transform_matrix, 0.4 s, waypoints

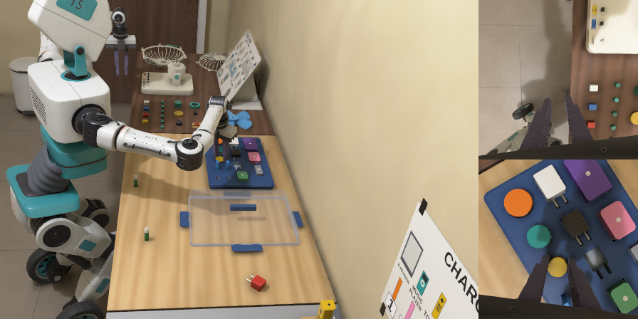R 534 -256 45, 19 8 -98, 39 -92 0, 34. L 400 400 161, 1 0 -100, 95 -31 0, 26. Base. Camera -403 -1572 1091, 52 66 -55, 82 -56 10
right matrix: 0.900 0.394 0.186 0.534 0.385 -0.919 0.083 -0.256 0.204 -0.003 -0.979 0.045; gripper: 0.034
left matrix: 0.307 0.952 0.005 0.400 0.952 -0.307 0.003 0.400 0.005 0.004 -1.000 0.161; gripper: 0.026
base: 0.000 0.000 0.000

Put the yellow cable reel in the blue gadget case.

right matrix: 0.901 0.394 0.184 0.534 0.386 -0.919 0.076 -0.256 0.199 0.003 -0.980 0.045; gripper: 0.051
left matrix: 0.307 0.952 0.005 0.400 0.952 -0.307 0.003 0.400 0.004 0.004 -1.000 0.162
